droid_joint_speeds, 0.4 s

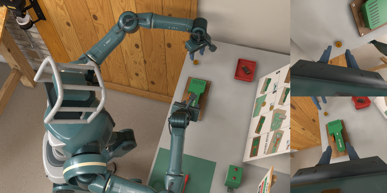R joints 83 30 -68 105 -102 65 13, 499 29 101, 35 62 -70, 87 -49 1, 46. L joints 116 32 -123 58 -61 88 131, 585 299 69, -2 0 -100, -92 -38 2, 44. Torso joints 252. Base. Camera 317 -675 1532, 0 48 -88, 99 -15 -8

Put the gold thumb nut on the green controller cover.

[-0.02, 0.52, 0.12, 0.67, -0.07, 0.14, 0.49, 0.58, 0.00, 0.00, 0.00, 0.00, 0.00, 0.00, 0.00, 0.60, 0.000, 0.000, 0.000, 0.000]
